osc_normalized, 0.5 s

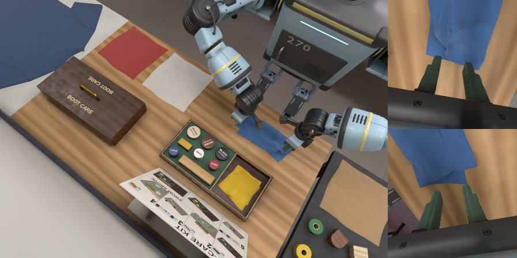R 393 -79 76, -21 4 -98, 95 -21 -22, 32. L 391 133 74, 1 0 -100, -98 22 -1, 34. Base. Camera 926 -31 969, -37 -19 -91, -56 82 6

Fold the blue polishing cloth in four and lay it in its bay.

[-0.006, -0.001, -0.007, -0.015, -0.020, -0.018, 0.42, 0.016, 0.003, -0.007, 0.000, 0.000, 0.000, 0.39, 0.000, 0.000, 0.000]
